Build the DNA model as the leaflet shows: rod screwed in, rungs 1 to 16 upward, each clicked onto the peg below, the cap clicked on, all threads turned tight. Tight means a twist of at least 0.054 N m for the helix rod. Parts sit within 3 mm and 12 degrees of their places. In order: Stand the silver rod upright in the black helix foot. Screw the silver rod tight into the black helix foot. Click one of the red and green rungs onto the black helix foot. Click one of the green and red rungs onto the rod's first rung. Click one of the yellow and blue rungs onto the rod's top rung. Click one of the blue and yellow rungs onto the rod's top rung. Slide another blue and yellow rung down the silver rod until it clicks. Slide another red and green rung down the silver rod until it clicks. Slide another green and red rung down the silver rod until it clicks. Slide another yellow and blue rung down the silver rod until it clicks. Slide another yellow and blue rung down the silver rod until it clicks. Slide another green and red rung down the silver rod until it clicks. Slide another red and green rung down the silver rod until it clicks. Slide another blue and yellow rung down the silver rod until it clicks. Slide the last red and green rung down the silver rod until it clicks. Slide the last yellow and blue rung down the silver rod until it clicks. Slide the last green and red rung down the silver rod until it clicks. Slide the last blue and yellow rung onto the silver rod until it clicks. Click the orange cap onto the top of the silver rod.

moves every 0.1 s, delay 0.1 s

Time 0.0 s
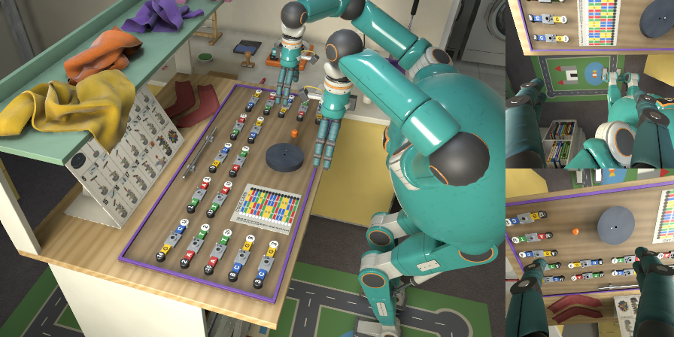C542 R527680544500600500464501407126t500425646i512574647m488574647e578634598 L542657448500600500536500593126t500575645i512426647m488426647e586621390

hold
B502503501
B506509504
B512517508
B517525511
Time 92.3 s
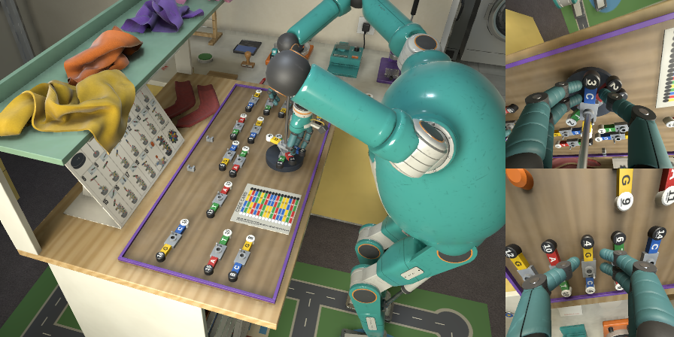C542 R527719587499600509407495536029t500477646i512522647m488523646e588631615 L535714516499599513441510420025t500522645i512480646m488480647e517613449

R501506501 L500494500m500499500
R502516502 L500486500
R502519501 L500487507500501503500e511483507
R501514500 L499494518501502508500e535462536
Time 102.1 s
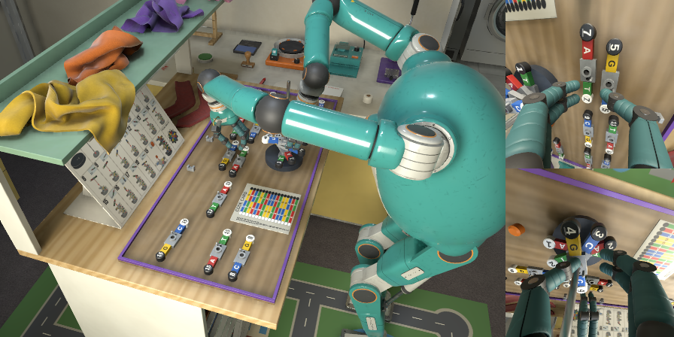C542 R529709516477597503498502400027t500478644i512522647m488522646e556626584 L485719523529596500410528534029t500524645i512478646m488478646e511648464

R499491499t500497503
R499496500
R499505500
R498514500t500501499
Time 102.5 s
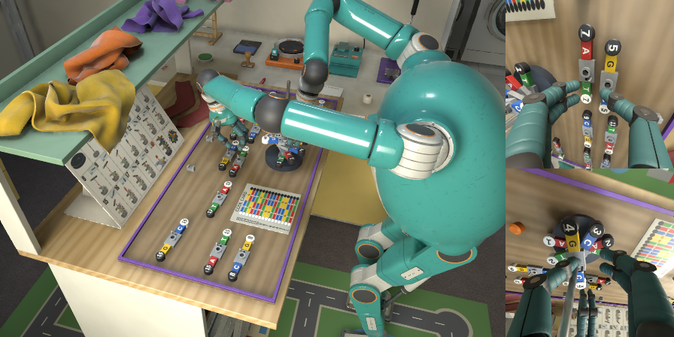C542 R529707516478597501498501400031t500474647i512522647m488522646e557624584 L485719523530596500410528534029t500524645i512478646m488478646e511648464

R498519500t500501499
Rt500502499
R498517500t500502501
hold
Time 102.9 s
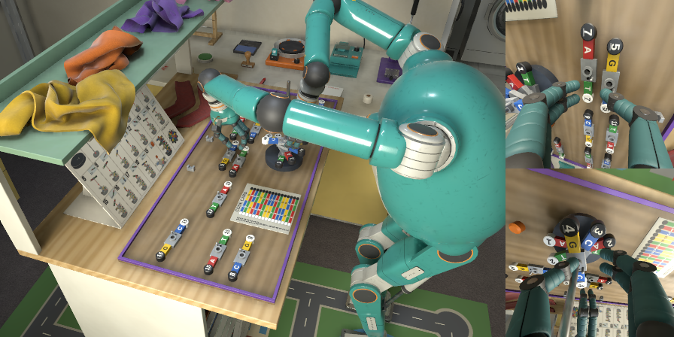C542 R528708516476597503498502400030t500475645i512522647m488522646e556625583 L486718523529596500410528534029t500524645i512478646m488478646e512648464

hold
R500504499 L498509501
R502493500t500502503 L497519501
R502492500 L498518500
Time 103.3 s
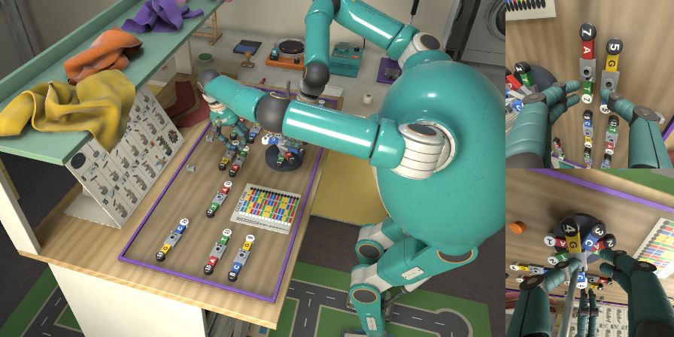C542 R528708516477597504498503400030t500475645i512522647m488522646e556625583 L485720524529596500410528534029t500524645i512478646m488478646e512649465

Rt500501500 L500509501
L498505503
Rt500499499 L494505506
L492504509
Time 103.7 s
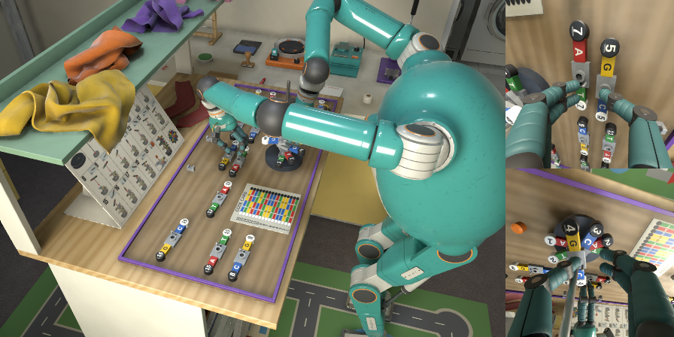C542 R529705516478597501498501400028t500477646i512522647m488522646e557624585 L484725524529596500410527533027t500522645i512478646m488478646e512652467

L493502508t500505502
L496495505t500508503
L497488501t500509503
L493487494502500504500
